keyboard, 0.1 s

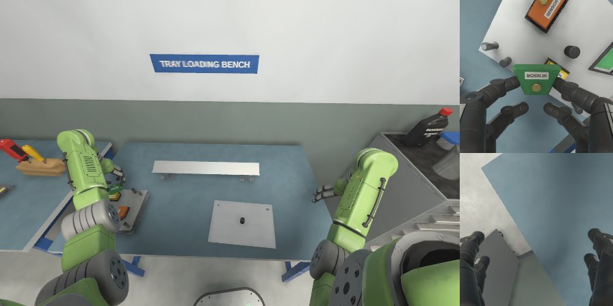R 417 611 312, 0 100 0, -88 0 47, 126, tips 18 -74 147, 18 74 147, -18 74 147, -18 -74 147. L -522 624 422, 0 100 0, -85 0 -52, 39, tips 18 27 147, 18 -28 147, -18 -18 144, -18 18 144. Base. Camera 750, 0 71 70, 100 0 0

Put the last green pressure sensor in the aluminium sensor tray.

L> a16 s14 q8 x14 thumb 0 2 1 index 0 -2 1 middle 0 -2 1 ring 0 1 0
